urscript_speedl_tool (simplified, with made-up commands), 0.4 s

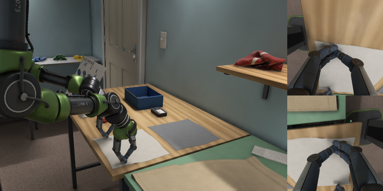R -59 514 794, -2 100 0, -88 -2 -48, 0, tips 0 -2 144, 12 2 146, -12 2 147. L -154 514 982, -2 100 0, 88 2 48, 0, tips 0 2 144, 12 -2 146, -12 -2 146. Base. Camera 537, 1 32 95, 100 -3 0

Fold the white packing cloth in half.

right: speedl(in_tool([0.000, 0.001, -0.001, 0.00, 0.00, 0.00]), a=5)
right: rq_move(236)
right: set_thumb([0.000, -0.033, 0.009])
right: set_index([0.000, 0.028, 0.006])
right: set_middle([0.000, 0.030, 0.007])
left: speedl(in_tool([0.000, -0.001, -0.002, 0.00, 0.00, 0.00]), a=5)
left: rq_move(238)
left: set_thumb([0.000, 0.029, 0.009])
left: set_index([0.000, -0.028, 0.007])
left: set_middle([0.000, -0.027, 0.007])
set_base([0.000, 0.000, 0.000])
